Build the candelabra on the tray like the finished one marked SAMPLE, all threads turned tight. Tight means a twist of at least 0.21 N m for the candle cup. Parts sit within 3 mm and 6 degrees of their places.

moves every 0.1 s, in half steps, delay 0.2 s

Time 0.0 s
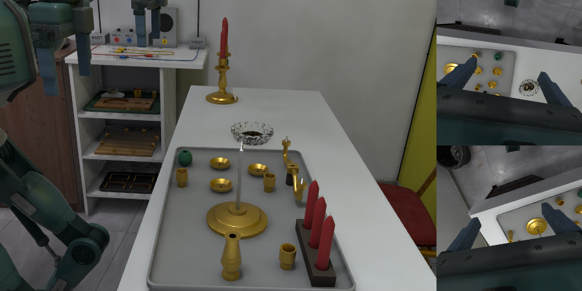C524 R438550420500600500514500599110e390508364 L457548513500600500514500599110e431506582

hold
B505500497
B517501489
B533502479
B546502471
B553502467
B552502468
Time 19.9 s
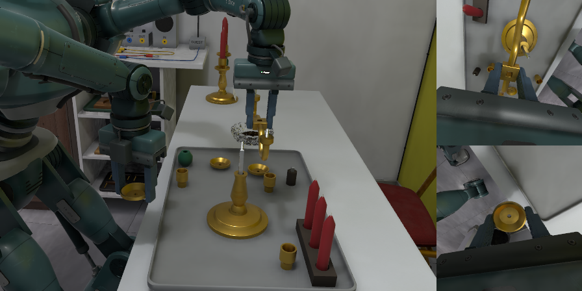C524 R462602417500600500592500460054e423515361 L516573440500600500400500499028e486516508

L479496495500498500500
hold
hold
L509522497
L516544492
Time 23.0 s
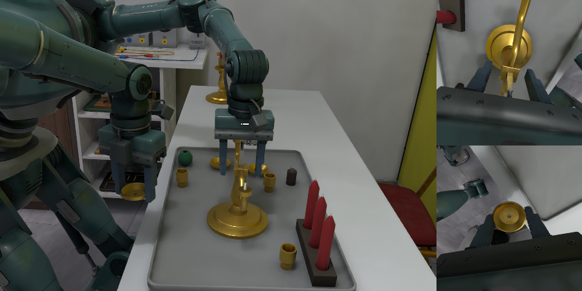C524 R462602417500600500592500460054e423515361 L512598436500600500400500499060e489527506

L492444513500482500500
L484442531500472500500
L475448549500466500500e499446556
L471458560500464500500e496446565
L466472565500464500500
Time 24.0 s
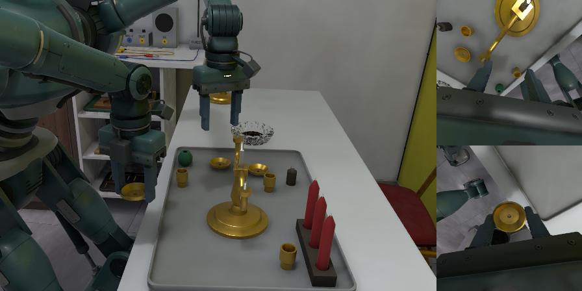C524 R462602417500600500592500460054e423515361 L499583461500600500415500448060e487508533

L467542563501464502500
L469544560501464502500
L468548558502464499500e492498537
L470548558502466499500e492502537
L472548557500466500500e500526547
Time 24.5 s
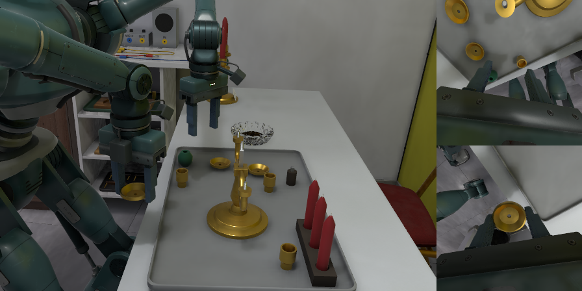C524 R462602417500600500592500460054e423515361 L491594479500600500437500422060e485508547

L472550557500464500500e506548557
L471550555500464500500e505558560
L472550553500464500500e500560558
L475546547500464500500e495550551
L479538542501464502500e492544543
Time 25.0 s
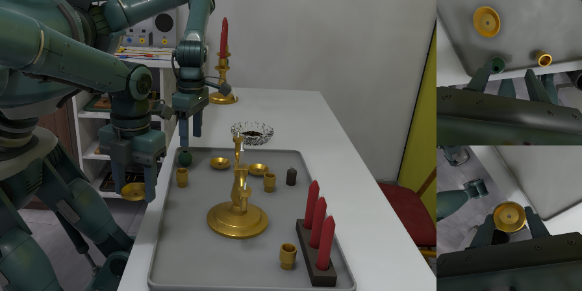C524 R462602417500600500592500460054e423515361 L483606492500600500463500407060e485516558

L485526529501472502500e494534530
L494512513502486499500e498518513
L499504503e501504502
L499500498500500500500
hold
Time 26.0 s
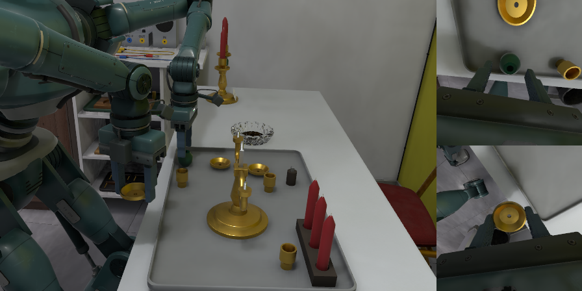C524 R462602416500600500592500460054e423515361 L480618500500600500486500401060e485531567

L501528497
L501518497
L500508500
hold
hold
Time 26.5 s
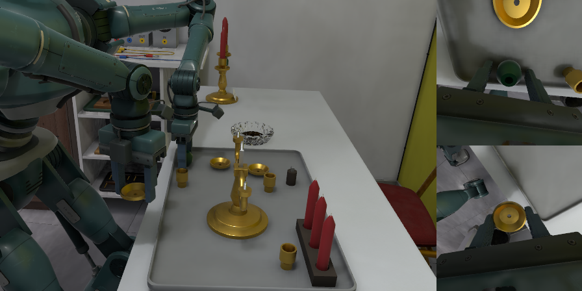C524 R462602417500600500592500460054e423515361 L480625499500600500486500401060e486536566

hold
L500500500500500500474
hold
hold
hold
hold
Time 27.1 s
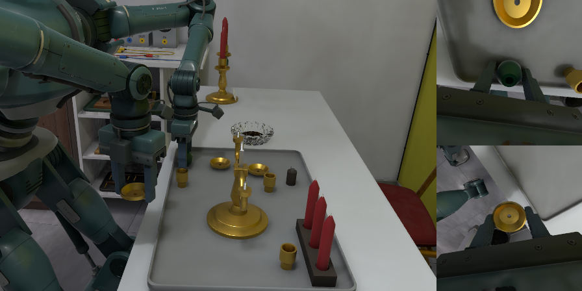C524 R462602417500600500592500460054e423515361 L480625499500600500486500401039e486536566

hold
L502484495500500500492
L506458487
L514438474
L521430458
L527426446e510456458
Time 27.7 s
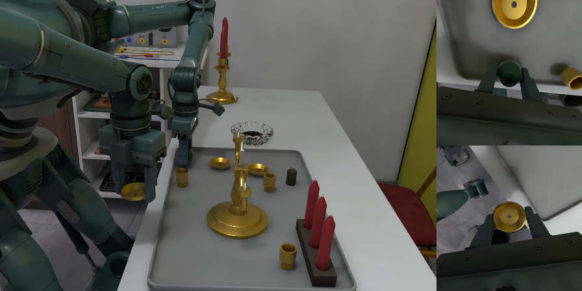C524 R462602417500600500592500460054e423515361 L481619498500600500486500401039e486532565

L529426439
L531428433
L531432433
L533432433
L533432433
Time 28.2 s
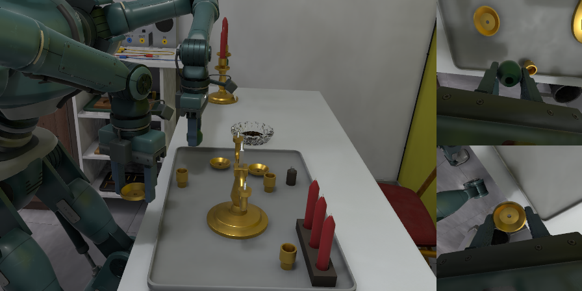C524 R462602417500600500592500460054e423515361 L489599482500600500486500401039e489522552

L532436431
L535440428
L537444425
L538450422
L538460418
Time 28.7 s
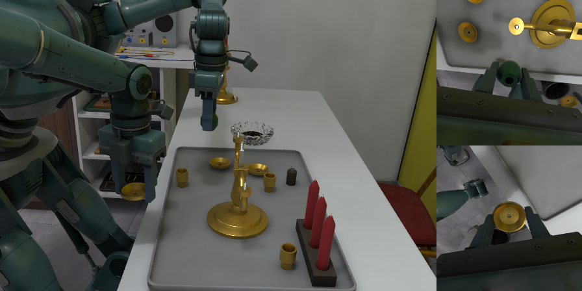C524 R462602417500600500592500460054e423515361 L497583464500600500486500401039e490517539

L540470417
L540478422
L535486432
L523494453
L511500479
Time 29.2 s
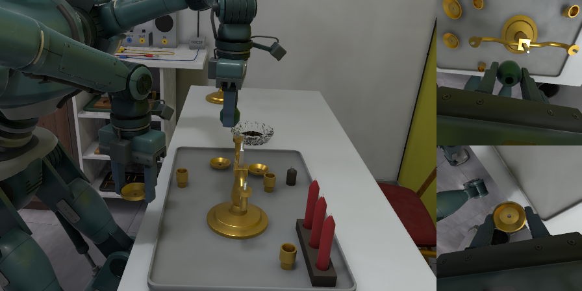C524 R462602416500600500592500460054e423515361 L507573443500600500485500401039e488517515

hold
hold
hold
L509518501
L515538501
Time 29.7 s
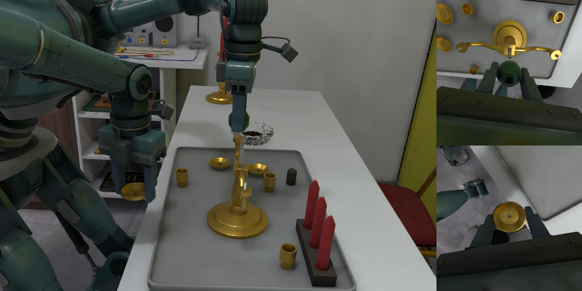C524 R462602417500600500592500460054e423515361 L510572436500600500485500401039e487518508

L513542500
L504536501
L500530500
L500532500
L500532500
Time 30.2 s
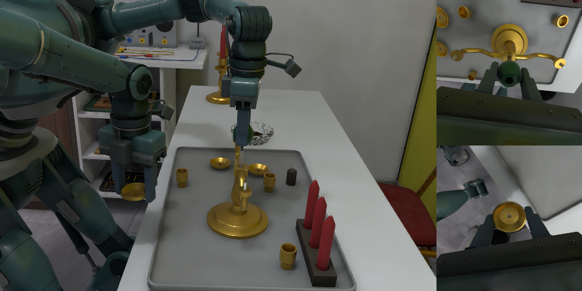C524 R462602417500600500592500460054e423515361 L512580436500600500485500401039e488522507

L500536500
L500536500
L500532500
L498520501
hold
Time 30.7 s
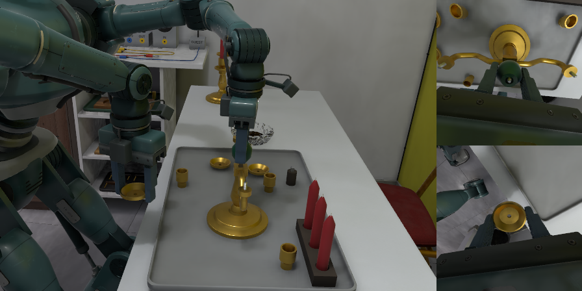C524 R462602417500600500592500460054e423515361 L512590436500600500486500401039e489528507

hold
hold
L499502498500500500521
hold
L500500500
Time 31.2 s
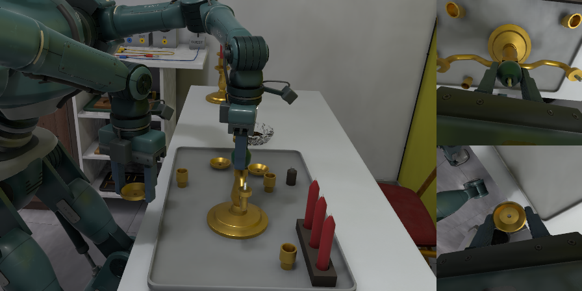C524 R462602417500600500592500460054e423515361 L512592436500600500486500401044e489528507

hold
hold
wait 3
L500484500
L500456500
L490436508
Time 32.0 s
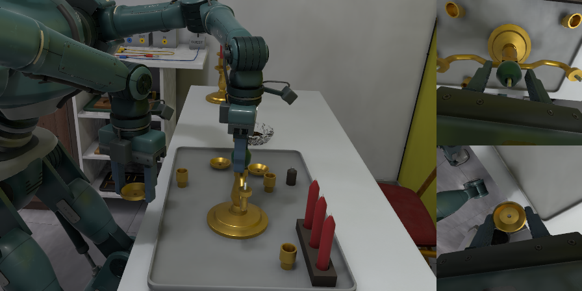C524 R462602417500600500592500460054e423515361 L512592436500600500486500401060e489527507

L471430521e496450529
L452444539
L438468557
L439496571
L449520582
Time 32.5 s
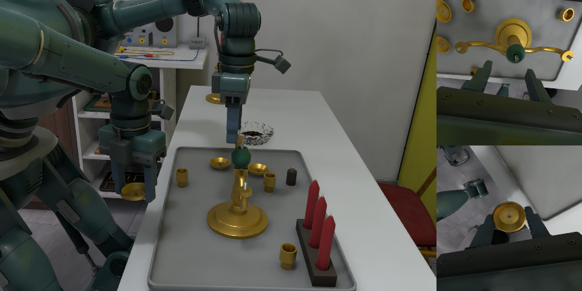C524 R462602416500600500592500460054e423515361 L506577441501600500485500401060e489518514

R510488503 L463536586
R529470509 L473544589
R548454515 L479550588
R564446519 L485554588
R575444524 L489554587
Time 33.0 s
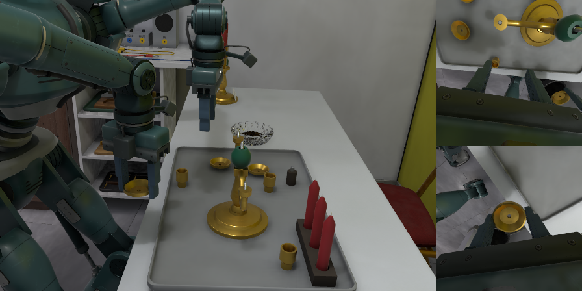C524 R467598418500600500592500460054e426513363 L494584465501600500486500401060e490517542

R577444525 L489552587e485520576
R579448525 L490548578e482518568
R582452526 L492540567
R584460527502500499500 L496530546
R586468526e546500558 L497514520
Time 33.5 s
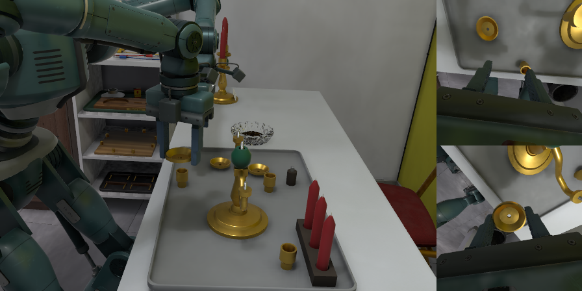C524 R488583424500600500592500460054e436509375 L490598488500600500486500401060e486523562

R580478522
R573486520
R550494514
R524498506
hold
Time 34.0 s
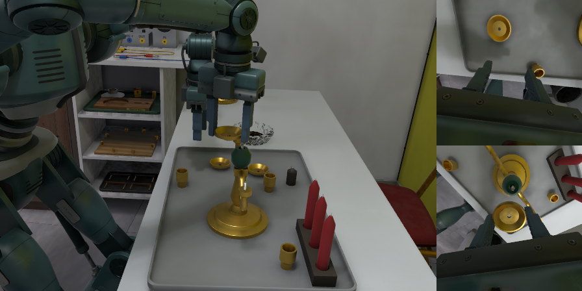C524 R509576430500600500592500460054e448512389 L490601492500600500486500401060e485524564

hold
hold
R503506509
R507512521
R512516528
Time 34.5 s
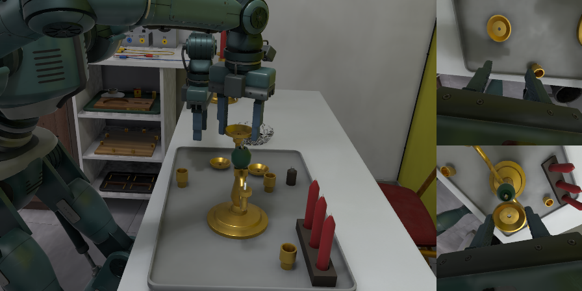C524 R511576430500600500592500460054e448512390 L490601492500600500486500401060e485524564

R511514526
R505514515
R501514504
R500516500
R500518500
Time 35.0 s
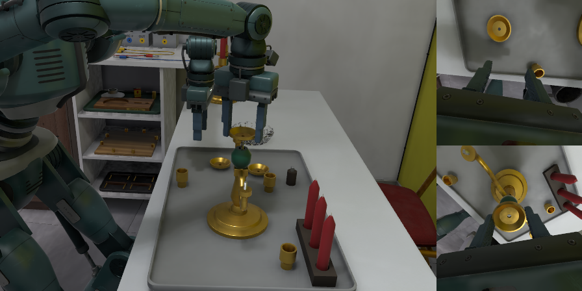C524 R513580436500600500592500460054e451514394 L490601492500600500486500401060e485524564

R500520500
R499518498
R499512498
R500504500
hold
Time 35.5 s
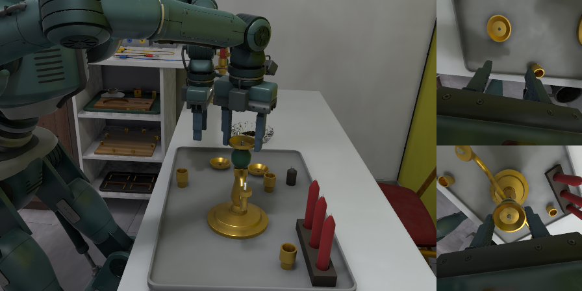C524 R513585436500600500592500460054e452516394 L490601492500600500486500401060e485524564

hold
R500502500501500502520
hold
R500502500500500500500
hold
hold
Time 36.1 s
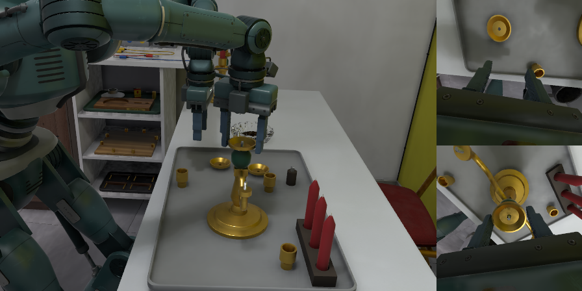C524 R513585436500600500592501460064e452517394 L490601492500600500486500401060e485524564

hold
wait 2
R500486500
R500466500500504500500
R500450500500510500500
R498440501500518500500
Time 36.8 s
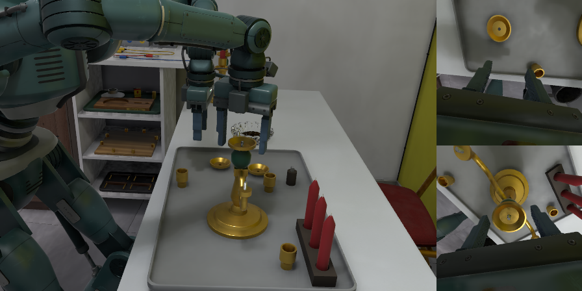C524 R513583436500600500592500460074e451515394 L490601492500600500486500401060e485524564

R499438503500524500500
R498444501500526500500e492470513
R500462500500518500500e493478511
R500482500500508500500
hold
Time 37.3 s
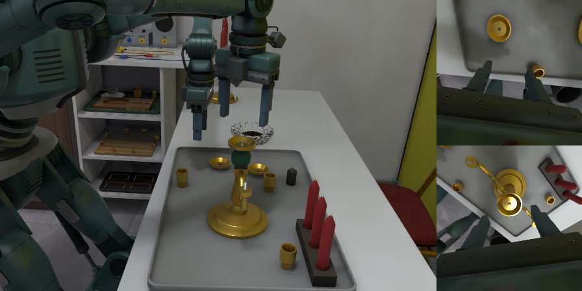C524 R513568436500600500582500443074e449508396 L490601492500600500486500401060e485524564

hold
hold
B499500504
B499500516
B499500533
B499500549
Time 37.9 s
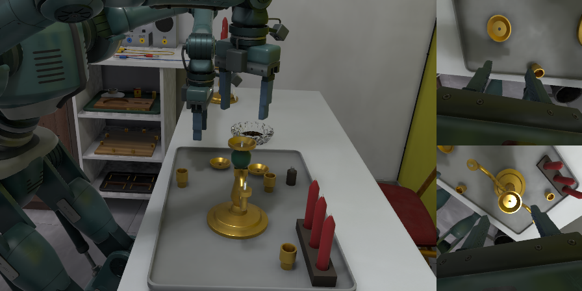C524 R513567437500600500582500443074e450508397 L490601493500600500487500401060e483524566

B499500559
B499500565
B499500566
B499500562
B499500552
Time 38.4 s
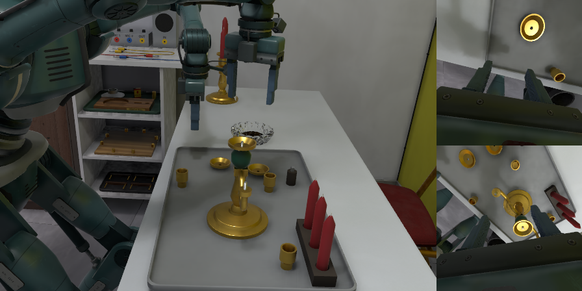C524 R518567460500600500591500458074e463508409 L485601511500600500504500400060e467524581

B499500538
B500500521
hold
hold
hold
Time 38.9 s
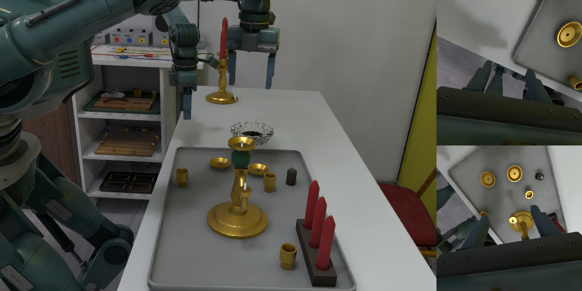C524 R519567483500600500597500475074e474508423 L478600527500600500522500402060e448524593

hold
hold
hold
R514492478500512500474
R531488452500524500500
R545492433500528500500
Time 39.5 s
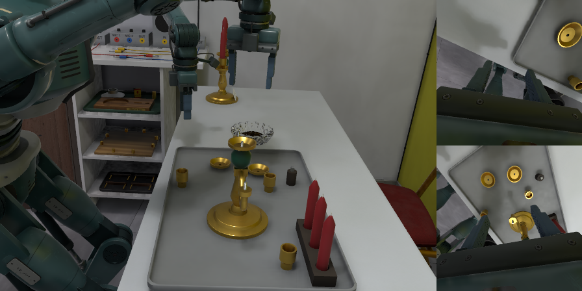C524 R520567482500600500596500474073e474508422 L478601527500600500521500402060e449524593

R549500423500528500500
R543516415500528500500
R535530410500528500500
R525540410500528500500
R517548414500528500500
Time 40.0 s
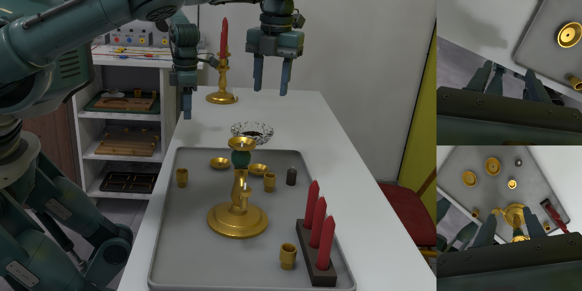C524 R531567462500600500586500449048e474511411 L478601527500600500521500402060e449524593

R509554416500528500500e491512446
R505558416500528500500
R503558418500528500500
R501562420498528500500
R499562422498528500500
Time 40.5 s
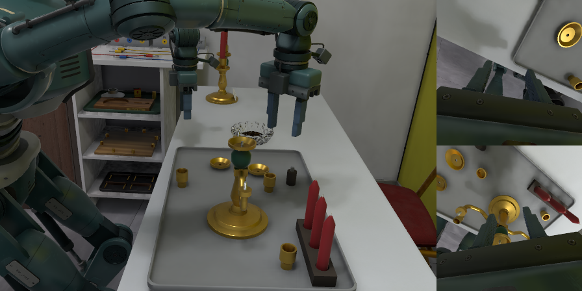C524 R534582439500600501570500428048e471516396 L478600527500600500521500402060e449524593

R499560422500528500500e487538450
R499562420500526500500e487542452
R501564420500526500500
R499564424500528500500e486538464
R499562428500528500500e488546466
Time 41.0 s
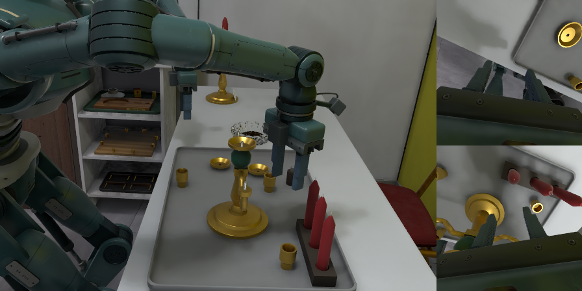C524 R533599417500600500549500413048e468525384 L478601527500600500521500402060e449524593

R499560440500528500500
R501552456500526498500
R500530478500516500500
R500508494500506500500
hold
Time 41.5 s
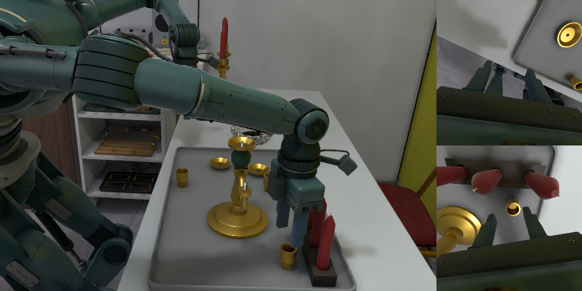C524 R533614401500600500526500403048e466534378 L478601527500600500521500402060e449524593

hold
R502520500
R502540500
R502544500
R500532500
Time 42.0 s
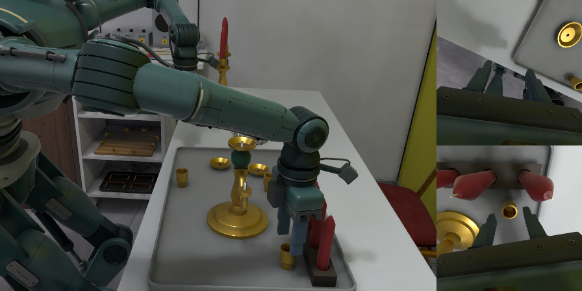C524 R533618400500600500524500403048e467536379 L478600527500600500521500402060e449524593

R500516500
R500506500
hold
hold
R500500500500500500473
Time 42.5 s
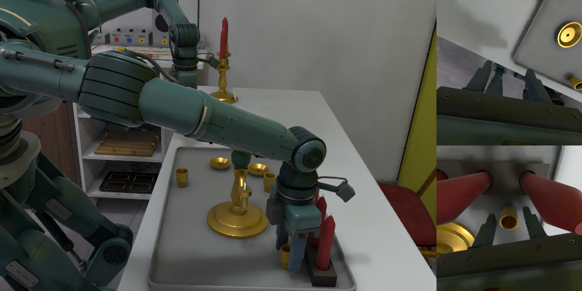C524 R533624400500600500524500403048e467539379 L478601527500600500521500402060e449524593

hold
hold
hold
hold
hold
R500496500500498500500
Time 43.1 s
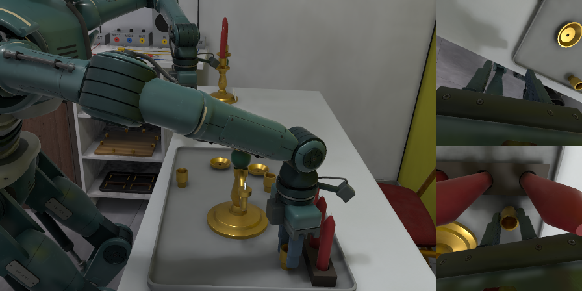C524 R533624400500600500524500403029e467539379 L478601527500600500521500402060e449524593

R500480500500488500500
R500462502500478500500
R498452504500470500490
R496450506500464500500
R494448508500462500500
R494444508500462500500
